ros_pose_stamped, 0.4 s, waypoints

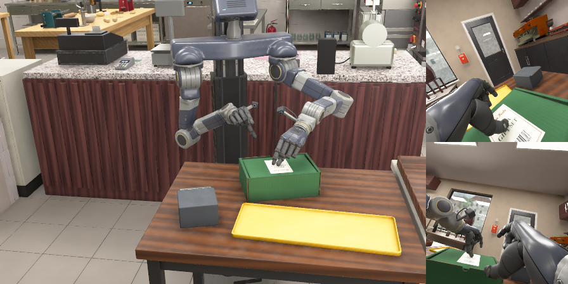R 452 -20 169, 87 25 -42, 47 -23 85, 47, tips 15 4 125, 15 89 126, 6 44 74, -10 40 66, -22 39 60. L 653 15 119, 22 -49 -84, -76 45 -46, 37, tips 16 -12 124, 15 -85 125, 6 -44 75, -10 -40 66, -22 -39 60. Base. Camera 2000 -396 775, -91 13 -38, 16 99 -4
right_pose: {position: {x: 0.4520, y: -0.0201, z: 0.1686}, orientation: {x: 0.618, y: 0.572, z: 0.482, w: 0.242}}
right_gripper: {position: 0.0474}
right_thumb: {thumb_x: 0.0150, thumb_y: 0.0039, thumb_z: 0.1245}
right_index: {index_x: 0.0146, index_y: 0.0888, index_z: 0.1257}
right_middle: {middle_x: 0.0063, middle_y: 0.0439, middle_z: 0.0742}
right_ring: {ring_x: -0.0102, ring_y: 0.0401, ring_z: 0.0657}
right_little: {little_x: -0.0217, little_y: 0.0387, little_z: 0.0597}
left_pose: {position: {x: 0.6529, y: 0.0145, z: 0.1188}, orientation: {x: 0.441, y: -0.852, z: 0.281, w: 0.018}}
left_gripper: {position: 0.0369}
left_thumb: {thumb_x: 0.0161, thumb_y: -0.0122, thumb_z: 0.1241}
left_index: {index_x: 0.0153, index_y: -0.0847, index_z: 0.1252}
left_middle: {middle_x: 0.0064, middle_y: -0.0435, middle_z: 0.0748}
left_ring: {ring_x: -0.0097, ring_y: -0.0405, ring_z: 0.0660}
left_little: {little_x: -0.0216, little_y: -0.0393, little_z: 0.0596}
base: {forward: 0.0000, left: 0.0000, turn_left: 0.000}

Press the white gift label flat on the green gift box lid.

right_pose: {position: {x: 0.4407, y: -0.0523, z: 0.1789}, orientation: {x: 0.603, y: 0.598, z: 0.462, w: 0.257}}
right_gripper: {position: 0.0470}
right_thumb: {thumb_x: 0.0150, thumb_y: 0.0040, thumb_z: 0.1245}
right_index: {index_x: 0.0145, index_y: 0.0890, index_z: 0.1257}
right_middle: {middle_x: 0.0062, middle_y: 0.0433, middle_z: 0.0735}
right_ring: {ring_x: -0.0103, ring_y: 0.0400, ring_z: 0.0658}
right_little: {little_x: -0.0211, little_y: 0.0393, little_z: 0.0593}
left_pose: {position: {x: 0.6210, y: 0.0140, z: 0.1216}, orientation: {x: 0.440, y: -0.852, z: 0.282, w: 0.017}}
left_gripper: {position: 0.0429}
left_thumb: {thumb_x: 0.0146, thumb_y: -0.0072, thumb_z: 0.1239}
left_index: {index_x: 0.0153, index_y: -0.0849, index_z: 0.1252}
left_middle: {middle_x: 0.0064, middle_y: -0.0435, middle_z: 0.0747}
left_ring: {ring_x: -0.0097, ring_y: -0.0405, ring_z: 0.0661}
left_little: {little_x: -0.0214, little_y: -0.0393, little_z: 0.0589}
base: {forward: -0.0001, left: -0.0001, turn_left: 0.000}
